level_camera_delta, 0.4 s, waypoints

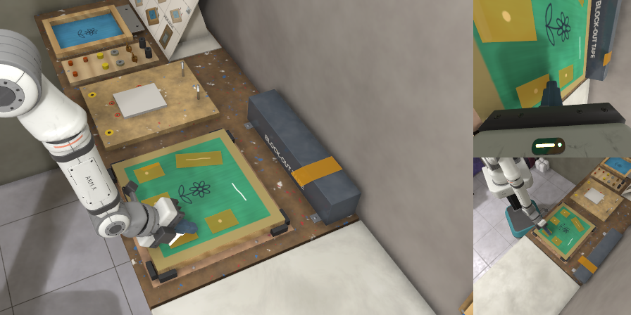R -77 944 643, 67 67 33, 60 -75 29, 0. Base. Camera 990, 2 74 68, 100 -3 0

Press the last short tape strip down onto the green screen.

R473505486500500501501
